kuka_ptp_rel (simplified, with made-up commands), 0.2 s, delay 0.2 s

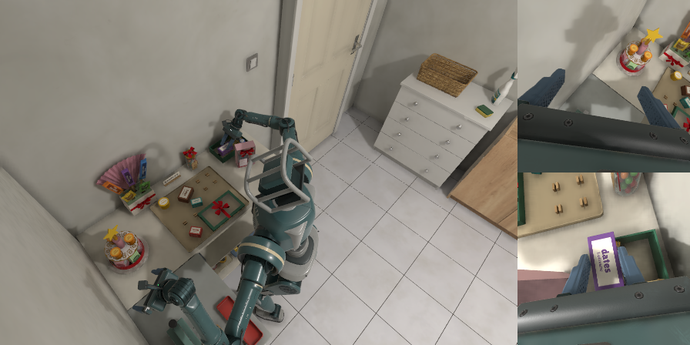R joints 72 71 -84 63 -49 70 -85, 510 -459 103, 28 58 -76, 90 -43 0, 42. L joints -14 80 72 116 -92 101 18, 354 481 435, 74 3 -67, 5 -100 0, 110. Torso joints 385. Base. Camera -77 654 1494, 19 -57 -80, -94 -34 2

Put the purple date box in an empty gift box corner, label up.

R: PTP_REL {A1 -1.32, A2 -0.47, A3 -0.02, A4 -0.70, A5 0.59, A6 -0.83, A7 -1.19}
R: GRIP(40.4)
